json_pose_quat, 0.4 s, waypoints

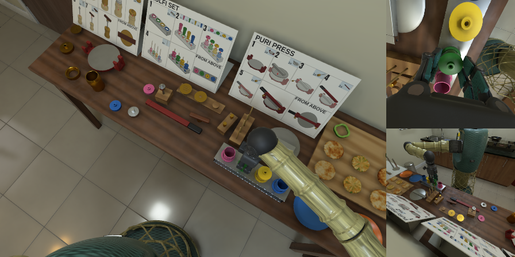R 452 -449 107, 0 0 -100, -84 54 0, 49. Base. Camera 207 -256 1043, 38 1 -93, -1 -100 -1
{"arm": {"position": [0.452, -0.449, 0.107], "rotation": [0.002, -0.479, 0.878, 0.001], "gripper": 0.049}, "base": [0.000, 0.000, 0.000]}

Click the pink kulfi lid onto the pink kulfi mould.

{"arm": {"position": [0.452, -0.449, 0.106], "rotation": [0.003, -0.479, 0.878, 0.002], "gripper": 0.064}}
